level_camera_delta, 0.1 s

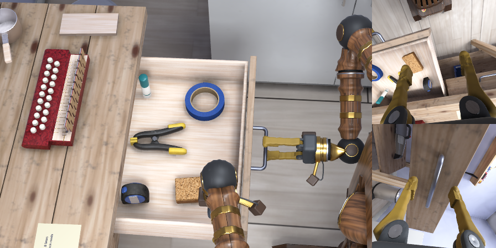R 115 1488 718, -99 9 9, -9 -100 1, 68. L -14 1327 479, 0 100 0, -10 0 -100, 100. Camera 1537, -6 88 47, 100 7 0

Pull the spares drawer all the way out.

R531500500500500500512 L500500500500500500500
